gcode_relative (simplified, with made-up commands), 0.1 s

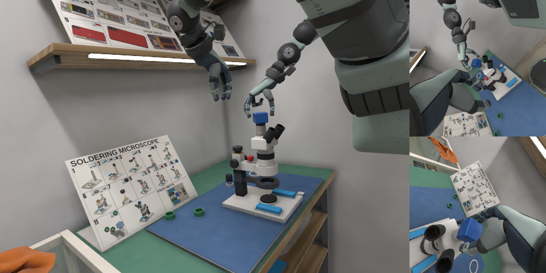R 406 -23 340, 1 0 -100, 91 42 1, 61, tips 13 2 105, 20 76 106, 6 76 106, -8 34 55. L 396 199 414, 0 -1 -100, -8 100 -1, 30, tips 12 -18 105, 20 -60 105, 5 -61 105, -9 -34 55. Base. Camera 41 677 420, 65 -74 -18, -76 -65 -11

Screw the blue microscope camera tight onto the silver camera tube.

T1 G91 G1 X0.6 Y-0.3 Z0.3 A-0.4 B-0.1 C11.4 S61.6
T2 G91 G1 X0.1 Y-0.4 Z0.0 A0.0 B0.0 C0.0 S30.0
